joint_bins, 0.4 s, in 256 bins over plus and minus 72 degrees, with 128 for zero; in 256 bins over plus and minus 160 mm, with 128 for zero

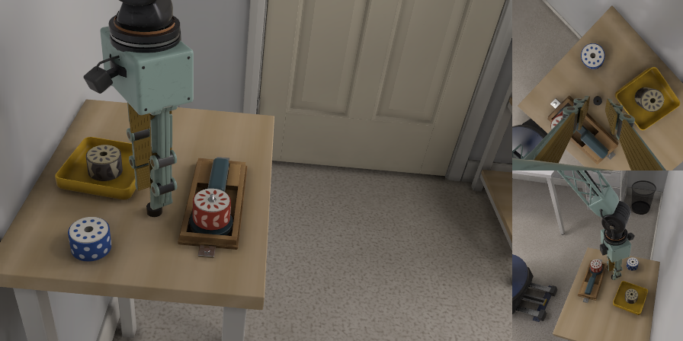R joints 4 60 81 0 39 -41, 944 -58 59, 0 0 -100, 60 -80 0, 42. Torso joints 164. Camera 786 623 609, 0 -80 -60, -100 -5 7

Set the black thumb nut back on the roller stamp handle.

128 131 128 128 125 120 61 128
